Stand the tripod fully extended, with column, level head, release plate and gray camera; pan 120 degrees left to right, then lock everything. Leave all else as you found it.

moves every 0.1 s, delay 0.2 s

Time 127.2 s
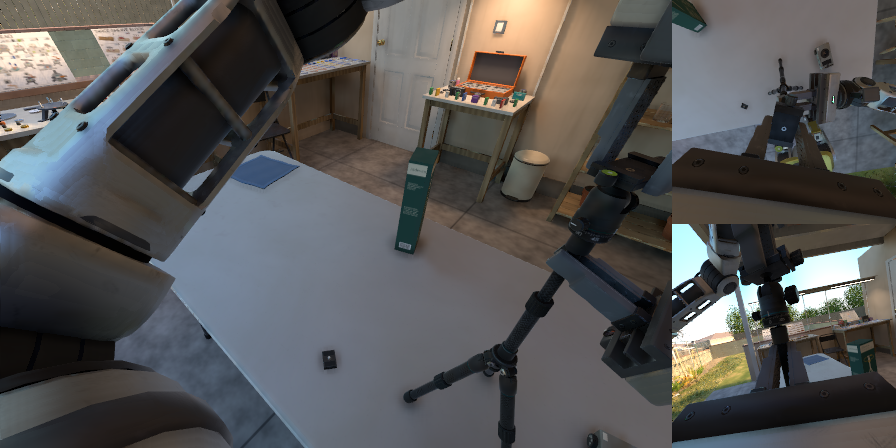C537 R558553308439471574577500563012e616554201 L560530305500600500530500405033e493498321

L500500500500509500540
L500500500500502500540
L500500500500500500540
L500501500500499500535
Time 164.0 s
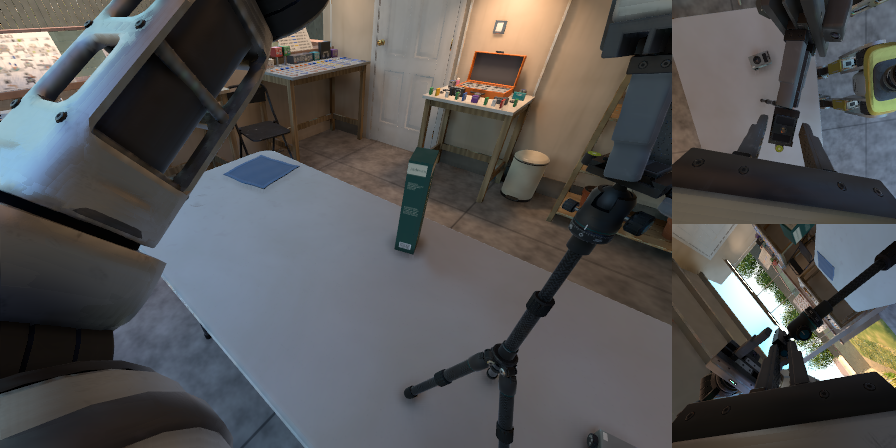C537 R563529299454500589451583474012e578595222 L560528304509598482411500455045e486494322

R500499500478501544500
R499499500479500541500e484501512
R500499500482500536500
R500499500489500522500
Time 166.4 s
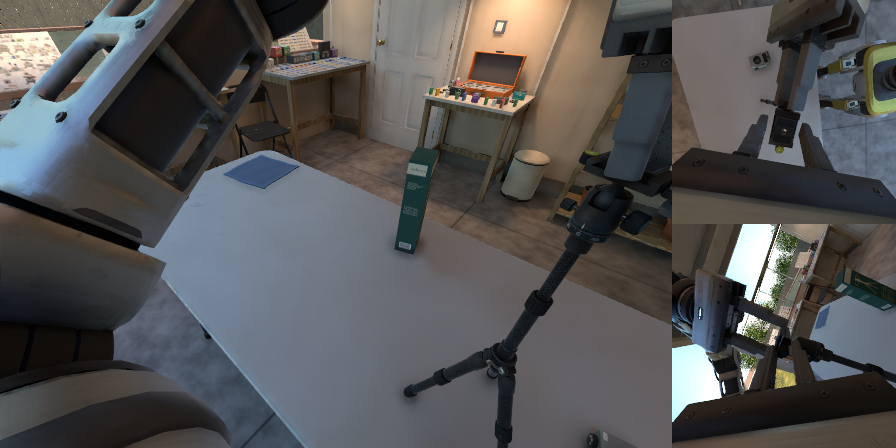C537 R563529299454500589556578529021e586592216 L560528304510598482411500455045e486494322

R500500500523500455500
R500500500523500455500e508495492
R500500500523500456500
R500500500521499459500
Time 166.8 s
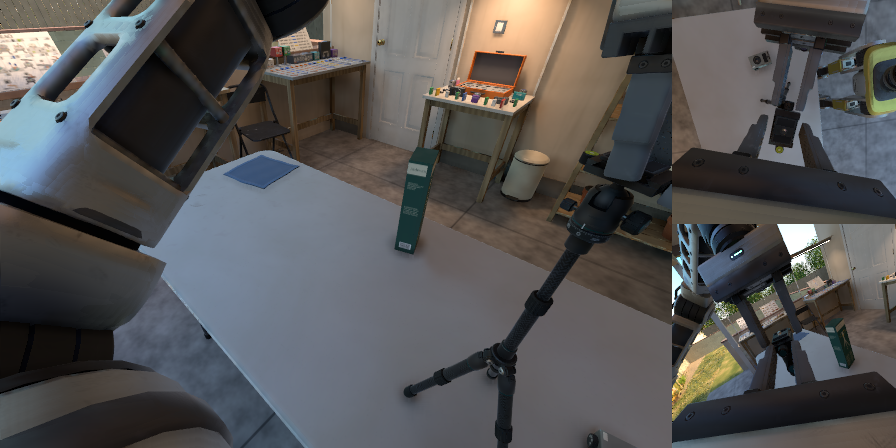C537 R563529299455500589588513545021e591589211 L560528304509598482411500455045e486494322

R500500500518499464500
R501500500511500478500
R500500500504500492488
R500500500501500499500
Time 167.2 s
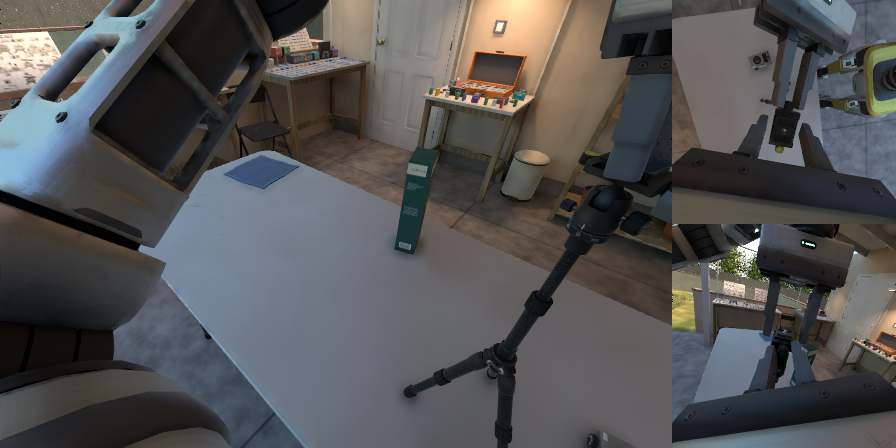C537 R563529299454500589578452540021e595587208 L560528304509598482411500455045e486494322

R500500500
hold
R500500500498500504496
R500500500490500519500
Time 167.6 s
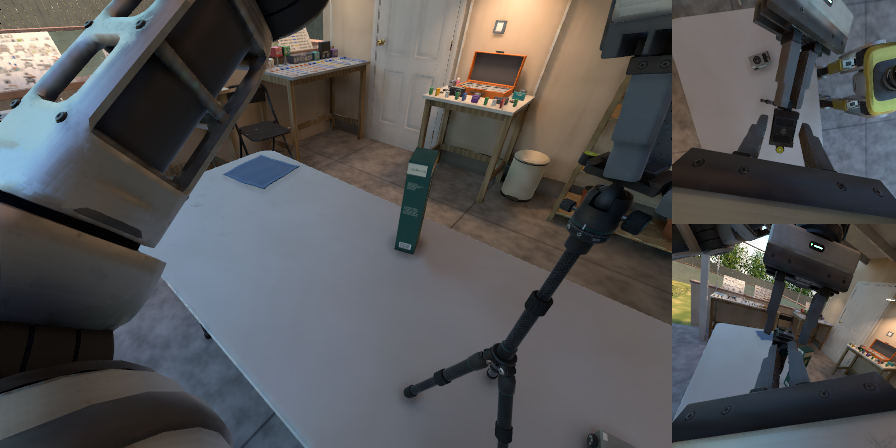C537 R563529299454500589576449540013e595587207 L560528304509598482411500455045e486494322

R500500500482500536500e490507509
R500500501478501544500
R500500501477501545500
R500500500476500546500
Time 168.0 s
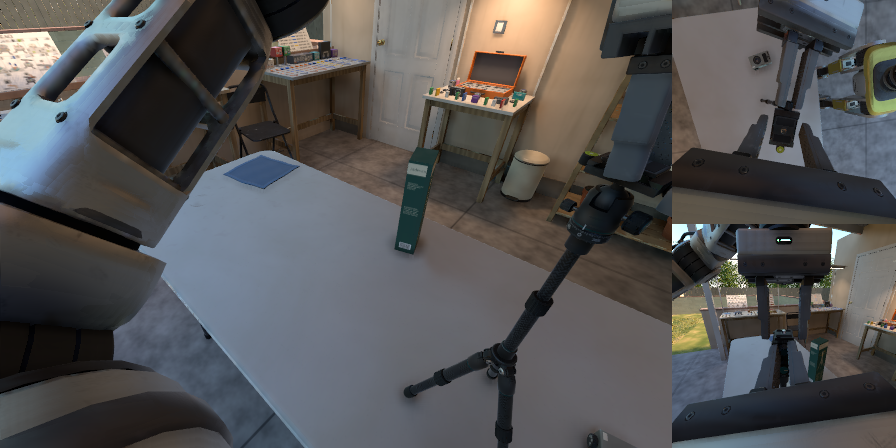C537 R563529299454500589588487546012e594588209 L560528304509598482411500455045e486494322

R500500500476500546500
R500500501477500546500
R500500501477500545500e486507512
R500500501477500545500
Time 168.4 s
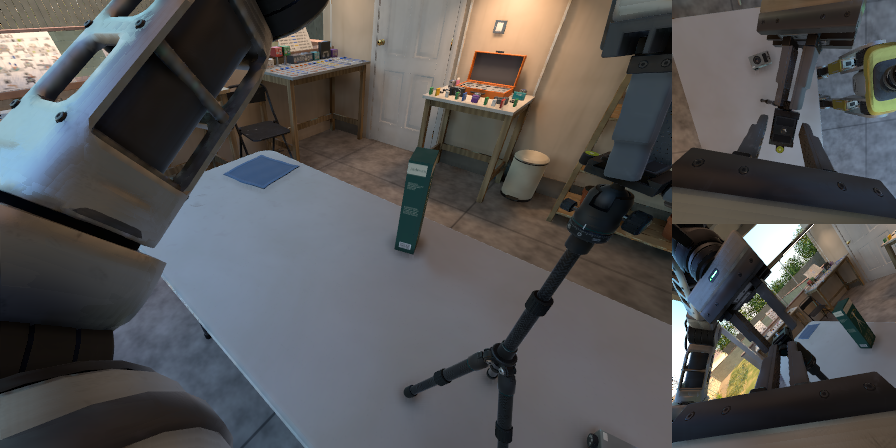C537 R563529299454500589572559537012e589591213 L560528304509598482411500455045e486494322

R500500501476500546500
R500500500476500546500
R500500500476500546500
R500500501477501546500e485504513
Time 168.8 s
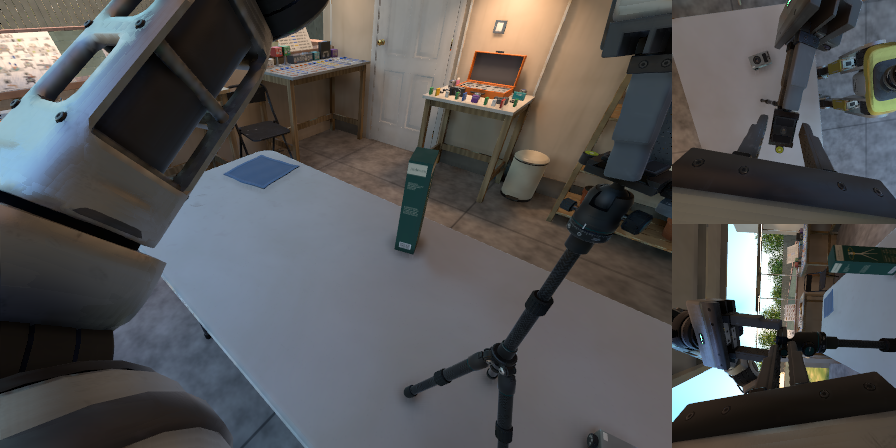C537 R563529299454500589515598508012e584593218 L560528304509598482411500455045e486494322

R500500501477501545500
R500500500477500545500
R500500500477500546500
R500499501477500546500e483501513
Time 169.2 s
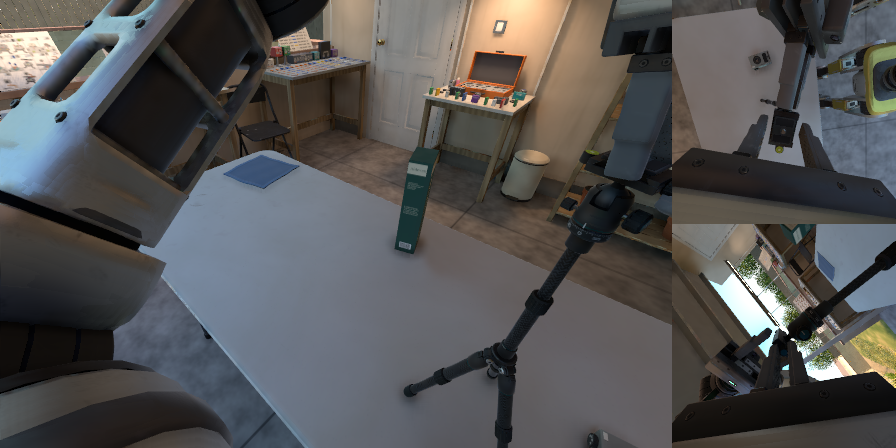C537 R563529299454500589451583475012e578595223 L560527304509598482411500455045e486494322

R500499501477500544500
R500500500479500541500
R500500500482500536500
R500500500488500522500
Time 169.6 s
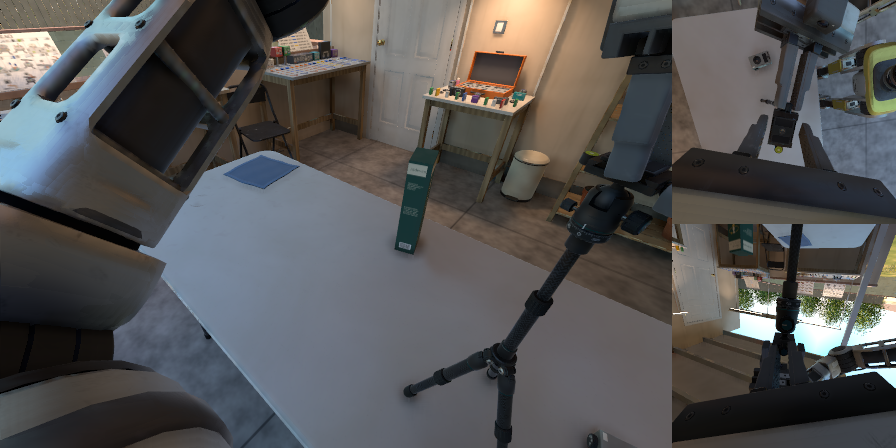C537 R563529299454500589414524455013e572595228 L560528304510598482411500455045e486494322

R500500500495500508500
hold
hold
R500500500500500500510
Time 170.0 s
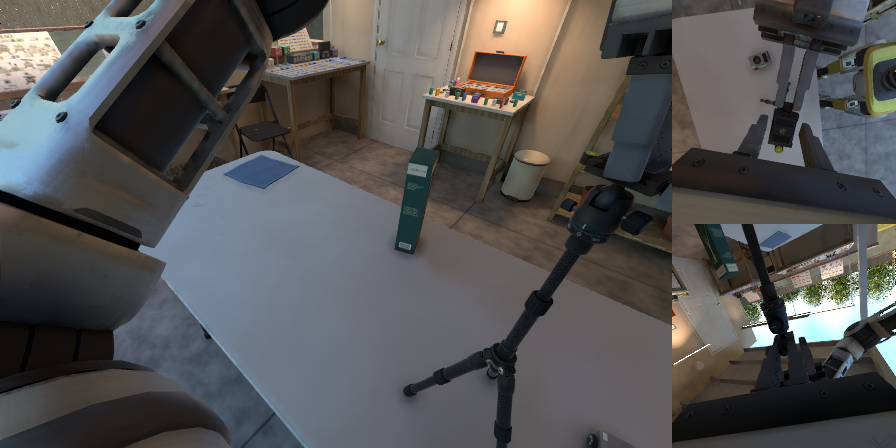C537 R563529299454500589411494454012e569595230 L560528304509598482411500455045e486494322

R500500500500500500509
hold
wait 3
R504500493 L499490502
R508501485 L498480504
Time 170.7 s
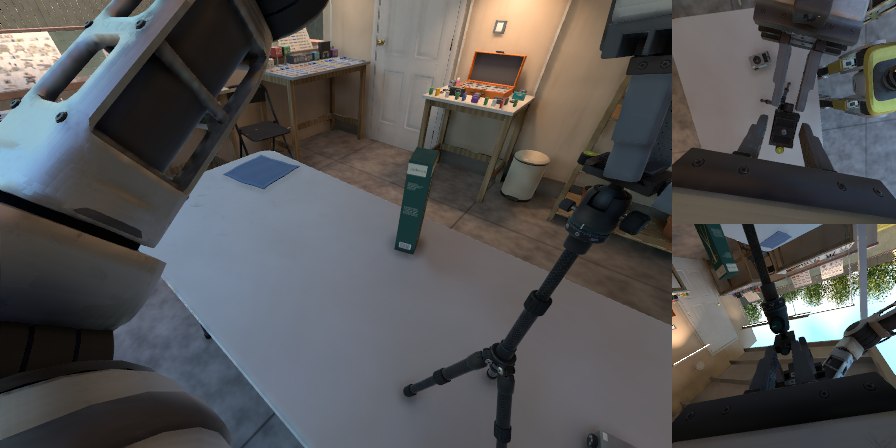C537 R563529299454500589411494454021e569595230 L560528304510598482411500455045e486494322

R510503481 L497479504
R512508482500500499500e500506488 L496484504
R516523483500501491500e500509479 L492488506
R519536483500502480500 L488491508
